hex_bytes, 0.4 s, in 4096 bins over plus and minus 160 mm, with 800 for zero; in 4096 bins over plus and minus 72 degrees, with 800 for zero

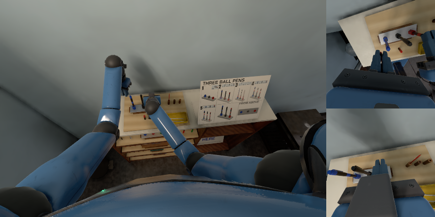R -72 716 532, -10 62 78, 99 1 12, 3. L -225 660 511, -1 100 0, 95 1 -32, 8. Base. Camera 859, 0 85 52, 100 0 0

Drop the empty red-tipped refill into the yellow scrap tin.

8FB7FE741800800800FFF800800800800800800FEB800800800
